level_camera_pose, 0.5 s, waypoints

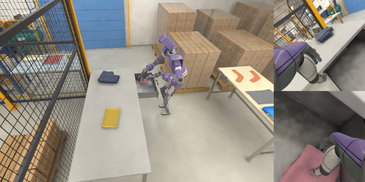R 87 1605 2022, 22 98 -2, -97 22 7, 57, tips 15 11 125, 21 83 126, 4 83 126, -13 84 122. L 191 1289 1638, -25 97 7, 94 26 -24, 42, tips 15 -18 124, 21 -76 126, 4 -76 126, -13 -76 122. Base. Camera 2262, 0 68 74, 100 -1 0
R522901756522598498403522507057t500500500i500500500m500500500r500500500 L548822660475597507594526476042t500500500i500500500m500500500r500500500 B500500500

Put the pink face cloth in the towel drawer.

R522902756533594498406533508050t501507499i500496499m500497500r500493500 Lr500502500 B500501500
